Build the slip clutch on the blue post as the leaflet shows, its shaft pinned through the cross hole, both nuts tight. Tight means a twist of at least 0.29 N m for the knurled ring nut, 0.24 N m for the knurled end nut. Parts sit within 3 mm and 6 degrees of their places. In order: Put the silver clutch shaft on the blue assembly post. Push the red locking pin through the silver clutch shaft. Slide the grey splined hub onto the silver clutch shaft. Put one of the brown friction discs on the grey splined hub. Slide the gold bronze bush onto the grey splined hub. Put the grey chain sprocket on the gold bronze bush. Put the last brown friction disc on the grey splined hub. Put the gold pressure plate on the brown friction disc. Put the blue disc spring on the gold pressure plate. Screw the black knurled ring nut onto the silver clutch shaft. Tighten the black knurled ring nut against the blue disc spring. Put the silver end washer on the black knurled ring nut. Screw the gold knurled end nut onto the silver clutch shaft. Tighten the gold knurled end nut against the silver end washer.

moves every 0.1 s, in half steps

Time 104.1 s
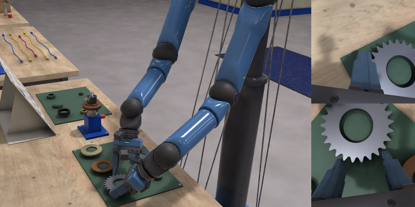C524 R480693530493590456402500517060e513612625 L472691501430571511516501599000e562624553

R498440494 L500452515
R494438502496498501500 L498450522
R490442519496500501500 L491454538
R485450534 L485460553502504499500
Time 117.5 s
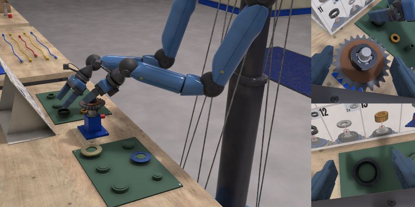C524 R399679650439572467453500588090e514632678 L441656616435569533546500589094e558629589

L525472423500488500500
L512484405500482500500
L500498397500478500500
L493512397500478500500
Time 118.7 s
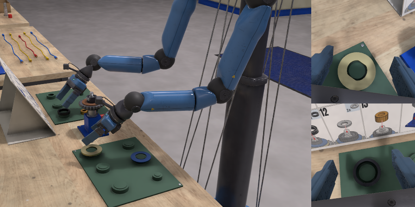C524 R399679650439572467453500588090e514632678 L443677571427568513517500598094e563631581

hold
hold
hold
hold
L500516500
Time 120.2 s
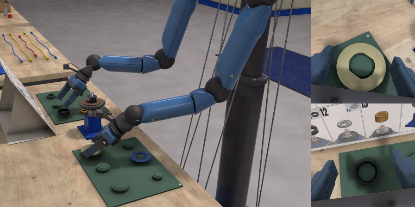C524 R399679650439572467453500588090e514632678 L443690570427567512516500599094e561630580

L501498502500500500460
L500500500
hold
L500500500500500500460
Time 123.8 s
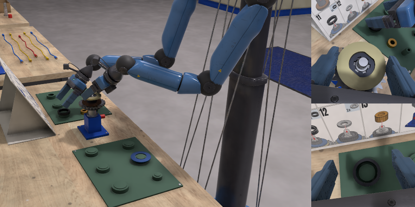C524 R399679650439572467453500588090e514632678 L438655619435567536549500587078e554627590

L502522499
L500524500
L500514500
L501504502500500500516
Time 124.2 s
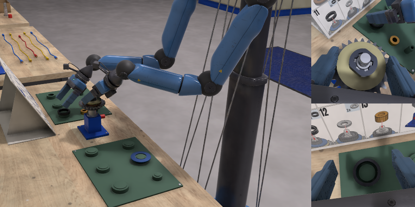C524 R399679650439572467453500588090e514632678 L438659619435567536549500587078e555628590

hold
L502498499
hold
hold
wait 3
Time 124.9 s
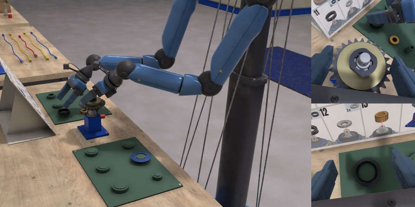C524 R399679650439572467453500588090e514632678 L438659619435567536549500587094e555628590

L520482490
L540468476
L558478456499494498500
L568498438499490498500
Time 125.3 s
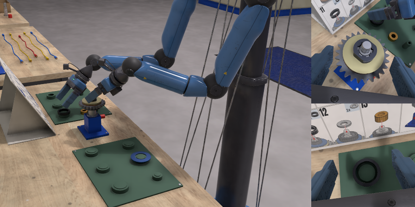C524 R399679650439572467453500588090e514632678 L445655613435568534547500588094e562630588

L570520427499488498500
L566536422499486498500
L564542423499484496500
L565542425499482496500
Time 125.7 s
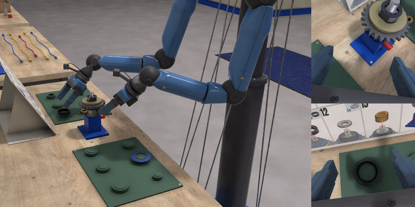C524 R399679650439572467452500588090e514632678 L460661597433569527537500593094e579634586

L565542425499480498500
L566542422499480498500
L566540422499478498500
L564540423499478496500
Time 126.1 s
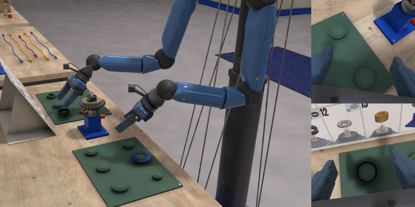C524 R399679650439572467453500588090e514632678 L475670580431570516523500597094e594635587

L563540425499478496500
L560538429499476498500
L548532442499480498500
L535524458499486498500
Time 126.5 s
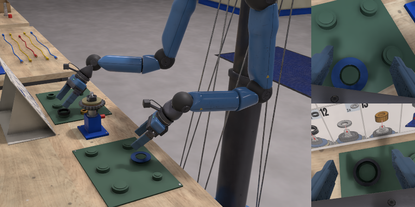C524 R399679650439572467453500588090e514632678 L488678565430571505507499600094e603634592

L519514477499492498500
hold
L499500498
hold
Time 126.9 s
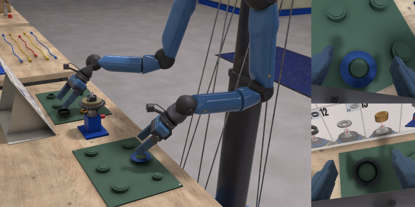C524 R399679650439572467453500588090e514632678 L490680562430572503503500600094e604634593

L500502500
L499514498
L499528498498498501500
L497534499
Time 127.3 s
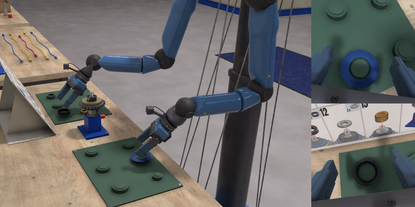C524 R399679650439572467453500588090e514632678 L490683561430572502503500600094e604634593

L500532500
L500526500
L500522500
L500514500
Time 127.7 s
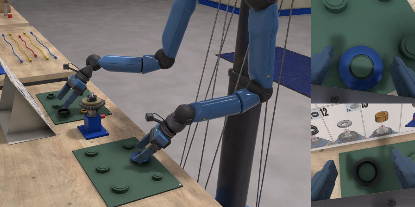C524 R399679650439572467453500588090e514632678 L490690561430572501502500600094e603634592

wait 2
L500500500500500500460
L500500500500500500460
L500500500500500500460
hold
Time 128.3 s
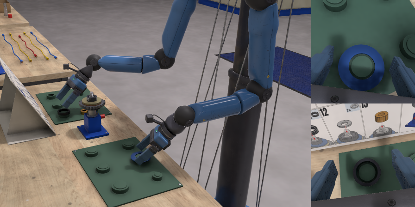C524 R399679650439572467453500588090e514632678 L490691561430572501502500600086e603634592

L502500499500500500460
L502498499500500500460
L500500500500500500490
L500500500500500500490
L500500500500500500490
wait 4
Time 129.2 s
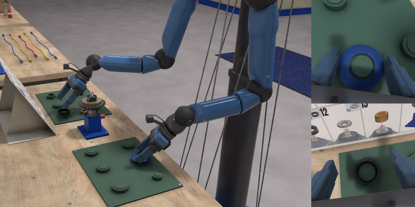C524 R399679650439572467453500588090e514632678 L490691561430572501502500600074e603634592

L499472503
L494444507500502500500
L476434527499508498500
L456434547500516500500
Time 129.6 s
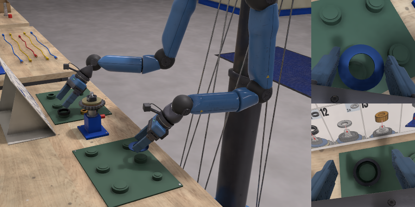C524 R399679650439572467453500588090e514632678 L486679565431572504506501600074e603634591

L445440561500518500500
L440442565500520500500
L438444566500520500500
L440444565501518502500
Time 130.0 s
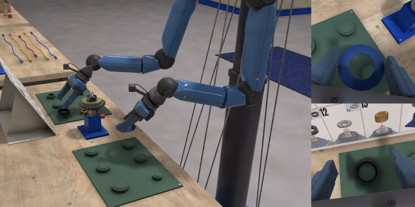C524 R399679650439572467453500588090e514632678 L473667580432572514521501598074e592635587

L440444567503516501500
L440444567502516499500
L440444567500516500500
L440446567500514500500
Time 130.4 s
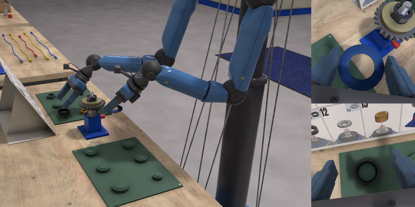C524 R399679650439572467453500588090e514632678 L461656593434572521531501595074e577634586

L440448567500512500500
L439452568501512502500
L436466571501514502500
L434482572500514500500
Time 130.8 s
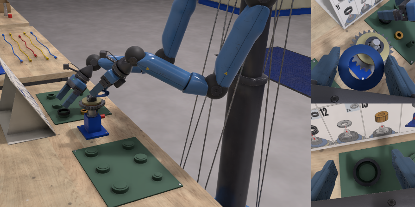C524 R399679650439572467453500588090e514632678 L445646610437572528541501591074e560630588

L442498564500510500500
L454512551501506502500
L474528527501504502500
L494536507
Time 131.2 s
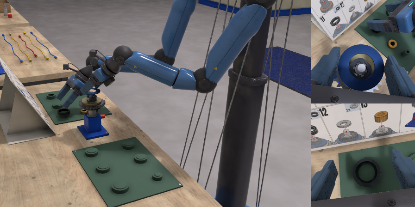C524 R399679650439572467453500588090e514632678 L436650619438572531546501589074e550625592

L504526499
hold
hold
hold
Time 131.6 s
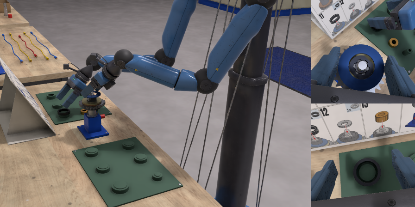C524 R399679650439572467453500588090e514632678 L437652619438572531546501589074e551626591

R498516501500500500484 L500504500
R498532501500502500500 L502510499502500499500
R500534500 L502514499
R502530499 L501516497
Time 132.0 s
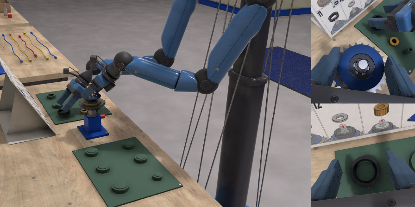C524 R399685650439572468453500588074e514632678 L437655619438572532546500589074e552626591

R502526499 L502516499
R500522500 L502516499
R500514500 L500512500
hold
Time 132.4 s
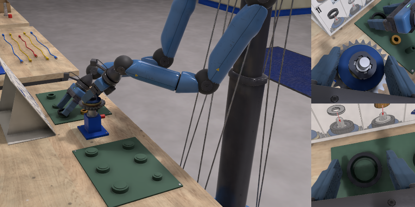C524 R399690650439572468453500588074e513632678 L437658619438572532546500589074e552626591

hold
R500498500500500500460 L502498499500500500520
R501500502500500500460
R501500502500500500460 L500500500
hold
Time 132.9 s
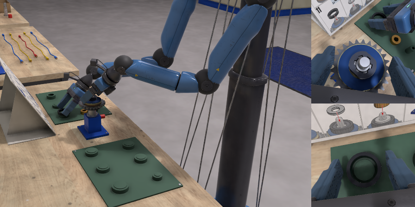C524 R399690650439572468453500588064e513632678 L437658619438572532546500589094e552626591

R502500499500500500460
R502500499500500500490
R500500500500500500490
R500500500500500500490
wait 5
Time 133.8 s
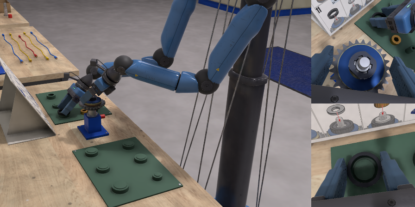C524 R399690650439572468453500588055e513632678 L437658619438572532546500589094e552626591

R501472497 L516484491
R504442494 L536470481
R522424480500494500500 L551466467500498500500
R541420467500490500500 L561472454499496498500
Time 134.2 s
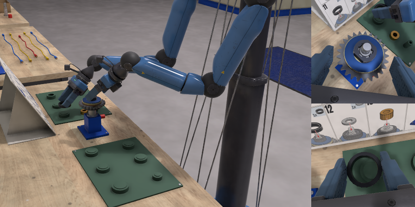C524 R402677647440572466451500587055e516632678 L445652613438572531545500590094e558629590

R549418457500488500500 L566486444499496496500
R554422451500488500500 L567500437499494496500
R553424449500486500500 L565506431499492498500
R553424449498484501500 L563508432499490498500
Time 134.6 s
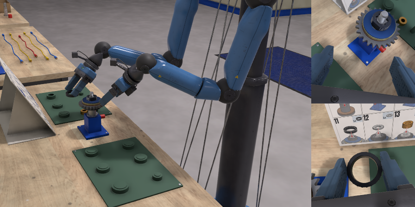C524 R413662638443572462444499583055e523634677 L458651601438573528541500591094e571633586

R555426448498484501500 L560508435499490496500
R558428447499484498500 L556506441499490496500
R565444442499482498500 L546504454499492496500
R569464436500480500500 L533504465499494498500
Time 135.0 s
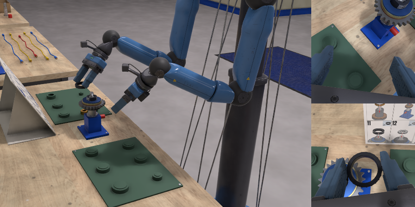C524 R428646625449572454433500574055e527634677 L471653588437575522534500594094e582634585

R566488439500480500500 L516502481
R554510451498482501500
R529530471497488499500
R510538492
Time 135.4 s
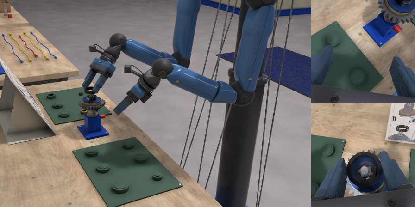C524 R437650616454572448425500567055e532635678 L473653586437575522533500594094e584635586

R502526499
hold
L502500499
hold
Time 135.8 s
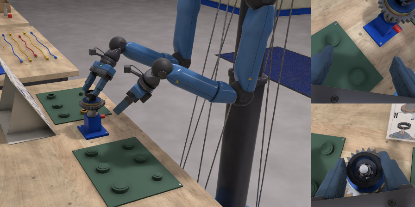C524 R437652616454572448425501567055e533635678 L472653586437575522533500594094e584635586

hold
hold
R501502502501500502500
R501508502
R502510499
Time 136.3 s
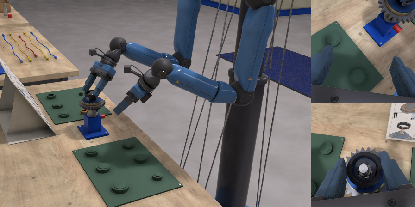C524 R437653616454572448425500567055e533635679 L473653586437575522533500594094e584635586

R502510499
hold
R500502500500500500519
R500502500
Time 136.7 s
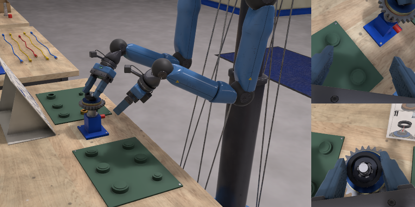C524 R437654616454572448425500567055e534635679 L473653586437575522533500594094e584635586

hold
hold
hold
hold
hold
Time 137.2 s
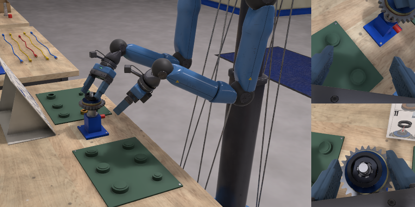C524 R437654616454572448425500567074e534635679 L473653586437575522533500594094e584635586

hold
R512482515
R524468533500502500497 L497500503499500498476
R518478557500508500500 L485498517498502490500
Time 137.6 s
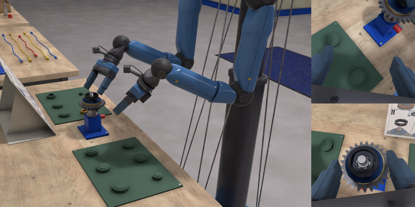C524 R441650621453572449426500568074e537635680 L472653587439576522533500594094e584635586

R506496575502514499500 L468496534494506481500
R487518585502520499500 L451494550491508471500
R472536586502524499500 L439496559488508464500
R468544586501524497500 L436494560487508462500
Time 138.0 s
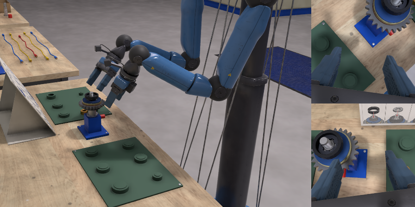C524 R437655640446573458438500578071e543635682 L461652598459589518538498592070e563630586

R468542586502526499500 L436490560485506463500
R470540587502526499500 L438488559483506464500
R473540588500526500500 L440488560484506465500
R474540586500524500500 L446488554484504470500
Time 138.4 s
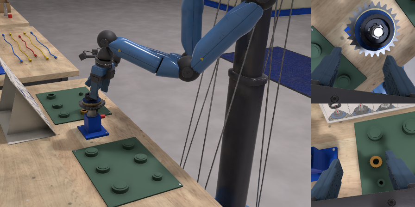C524 R431663657440573467452500588071e545634681 L448651609483598510541498591070e534615594

R474540581502522499500 L453492544484502472500
R472538582502524499500 L464504534487502479500
R471540583502524499500 L477518522493502488500
R472538582502522499500 L491530510
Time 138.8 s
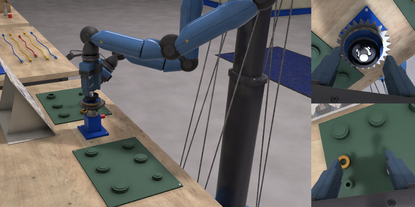C524 R424674678436574479470500595071e542635680 L439652618500600500543500590070e518597601

R477536578502522499500 L499534503500500500500
R480528564502518499500 L502526499500500500500
R485522549502514499500 L502512499500500500460
R492512529 L500502500500500500460
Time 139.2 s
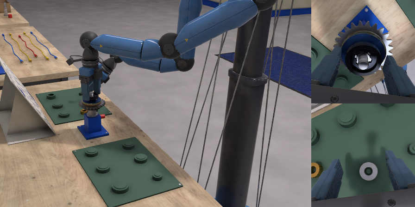C524 R420680691434574488482500598071e537635680 L439657618501600500543500590070e517596602

R497504510 L500500500500500500460
hold
hold
hold
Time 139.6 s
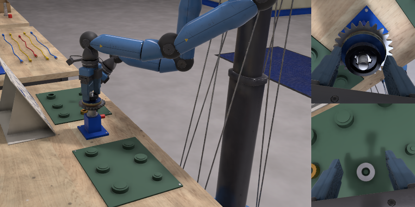C524 R420680691434574488482499598071e536635680 L439657618501600500543500590069e517596602

hold
L500500500500500500460
L500500500500500500490
L500500500500500500490
L500500500500500500490
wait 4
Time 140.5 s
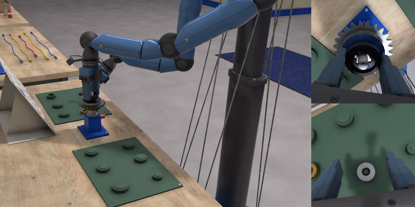C524 R420680691434574488482499598071e536635680 L439657618501600500543500590055e517596602

L500500500500550500500
L500500500500600500500
L500500500500614500500
L500500500500616500500
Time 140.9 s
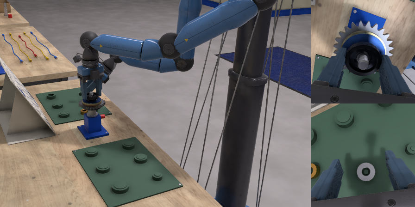C524 R420680691434574488482499598071e536635680 L439657618501600500580500560055e517596602

L500500500500616500500
L500500500500616500500
L500500500500618500500
L500500500500618500500
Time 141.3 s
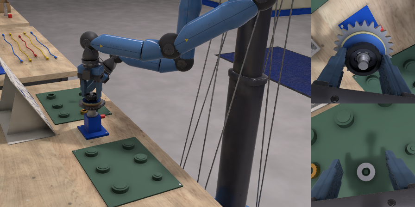C524 R420680691434574488482499598071e536635680 L439657618500600499593500464055e517596602

L502500499500616500500
L502500499500616500500
L500500500500616500500
L500500500500616500500
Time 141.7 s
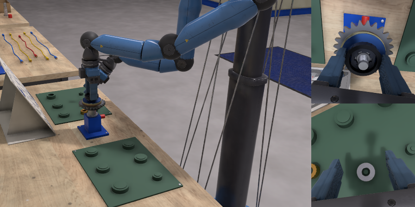C524 R420680691434574488482499598071e536635680 L439657618500600500541500409055e518597602

L502500499500616500500
L502500499500618500500
L502500499499618498500
L502500499499616498500
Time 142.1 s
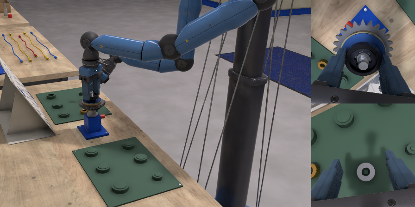C524 R420680691434574488482499598071e536635680 L439657618499600500454500411055e518597602

L502500499500616500500
L502500499500616500500
L500500500500616500500
L500500500500616500500
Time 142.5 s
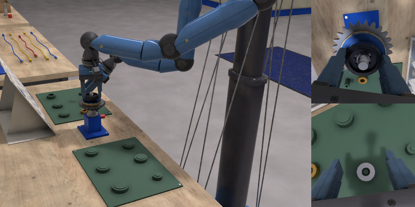C524 R420680691434574488482499598071e536635680 L439657618500600500400500491055e518596602

L502500499500616500500
L501500497500616500500
L499500498500618500500
L500500500500614500511
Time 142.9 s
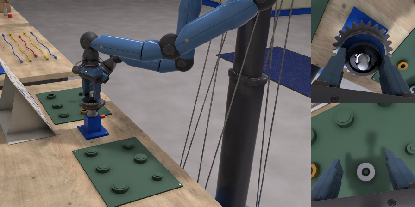C524 R420680691434574488482499598071e536635680 L439657618500600500431500573055e518596601

L500500500500600500500
L500500500500580500500
L499500498500546500500
hold
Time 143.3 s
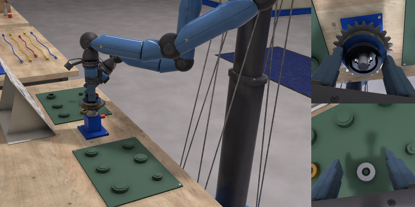C524 R420680691434574488482499598071e536635680 L439657618500600500483500599066e517596601

L500498500
hold
hold
hold
L501500502500452500500
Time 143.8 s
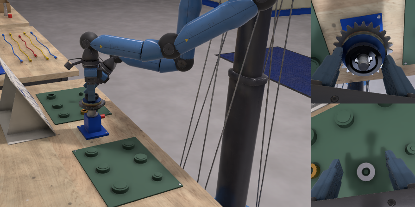C524 R420680691434574488482499598071e536635680 L439657618500600500484500599066e517596602

L501500502500402500500
L503500501500384500500
L502498499500384500500
L500498500500384500500
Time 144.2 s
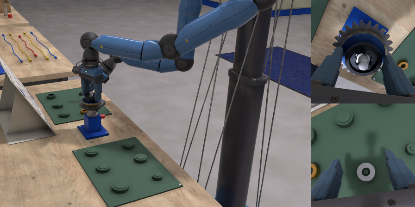C524 R420680691434574488482499598071e536635680 L439657618500600501424500564066e518597602

L500500500500384500500
L500500500500384500500
L500500500500384500500
L500500500500384500500
